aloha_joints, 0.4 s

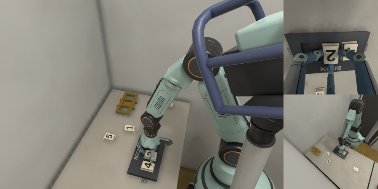R joints -10 17 136 10 20 -75, 307 80 42, -1 8 -100, 23 97 7, 39, tips 0 -28 147, 25 14 147, -23 13 146. Torso joints 282. Base. Camera 26 543 920, 42 -61 -67, -83 -56 -2
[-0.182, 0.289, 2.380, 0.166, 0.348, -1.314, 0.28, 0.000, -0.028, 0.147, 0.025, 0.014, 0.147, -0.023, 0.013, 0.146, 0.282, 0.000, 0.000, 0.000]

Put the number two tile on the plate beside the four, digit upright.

[-0.184, 0.304, 2.377, 0.140, 0.343, -1.288, 0.17, 0.000, -0.018, 0.144, 0.014, 0.004, 0.141, -0.018, 0.008, 0.144, 0.282, 0.000, 0.000, 0.000]
